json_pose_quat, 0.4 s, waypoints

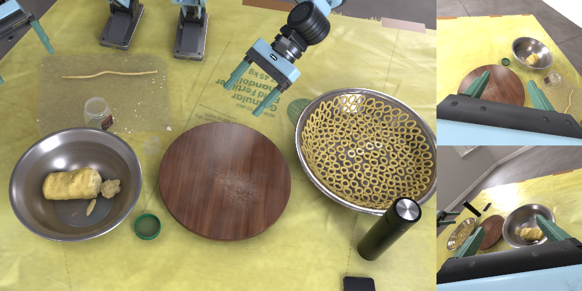R 466 -180 329, 66 66 -36, 61 -75 -27, 110. L 437 285 291, 62 -54 -58, -64 -77 3, 80. Camera 1102 250 1124, -54 0 -84, -13 99 8
{"right": {"position": [0.466, -0.180, 0.329], "rotation": [0.291, -0.801, -0.203, -0.483], "gripper": 0.110}, "left": {"position": [0.437, 0.285, 0.291], "rotation": [0.169, 0.837, -0.295, 0.428], "gripper": 0.080}}

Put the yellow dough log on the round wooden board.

{"left": {"position": [0.490, 0.159, 0.249], "rotation": [0.138, 0.871, -0.317, 0.348]}}
